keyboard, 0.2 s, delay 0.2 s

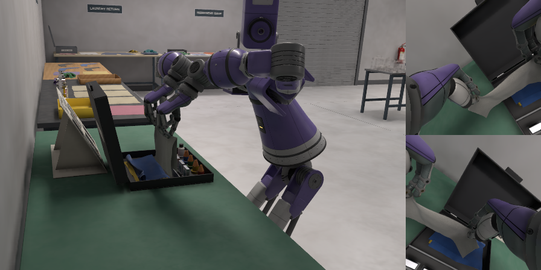R -159 350 1403, 0 100 1, -94 0 -35, 0, tips 15 37 125, 24 50 125, 4 48 125, -10 43 56. L -102 349 1248, 0 100 0, 94 0 34, 0, tips 16 -39 123, 24 -50 125, 5 -49 124, -10 -43 56. Base. Camera 556, 1 27 96, 100 -3 0

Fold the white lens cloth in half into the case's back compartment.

B -6 -25 0.0
